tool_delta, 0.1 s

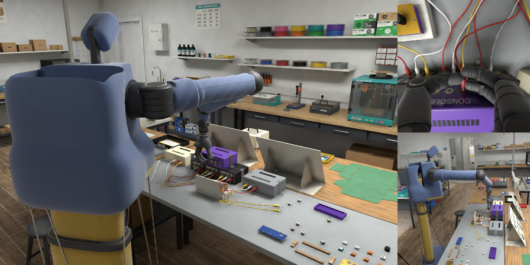R 24 783 1865, 1 100 1, -68 0 73, 0, tips 0 -13 157, 15 4 159, -15 13 160. Base. Camera 890, 0 30 95, 100 1 0

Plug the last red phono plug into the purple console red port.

R497500501500500500500t500515491i500488492m500485492 B500500500
